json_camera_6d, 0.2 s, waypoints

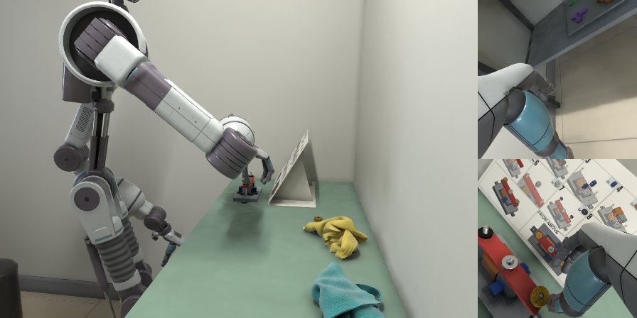R 70 85 1661, -1 98 19, 97 -3 22, 48, tips 17 23 153, 34 91 154, 9 91 154. L -275 482 1859, -9 94 33, -98 -3 -20, 119, tips 22 14 152, 30 -130 154, 6 -130 154. Camera 1281, 0 -98 -20
{"right": {"position": [0.070, 0.085, 1.661], "rotation": [-0.225, -0.189, 0.956, 0.974, -0.034, 0.223], "gripper": 0.048, "thumb": [0.017, 0.023, 0.153], "index": [0.034, 0.091, 0.154], "middle": [0.009, 0.091, 0.154]}, "left": {"position": [-0.275, 0.482, 1.859], "rotation": [0.176, 0.345, -0.922, -0.980, -0.027, -0.197], "gripper": 0.119, "thumb": [0.022, 0.014, 0.152], "index": [0.030, -0.130, 0.154], "middle": [0.006, -0.130, 0.154]}}

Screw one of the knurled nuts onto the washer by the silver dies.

{"right": {"position": [0.066, 0.084, 1.663], "rotation": [-0.223, -0.191, 0.956, 0.975, -0.034, 0.220], "gripper": 0.051, "thumb": [0.024, 0.020, 0.154], "index": [0.034, 0.091, 0.154], "middle": [0.008, 0.092, 0.154]}, "left": {"position": [-0.275, 0.482, 1.859], "rotation": [0.176, 0.345, -0.922, -0.980, -0.027, -0.197], "gripper": 0.119, "thumb": [0.022, 0.014, 0.152], "index": [0.030, -0.130, 0.154], "middle": [0.006, -0.130, 0.154]}}
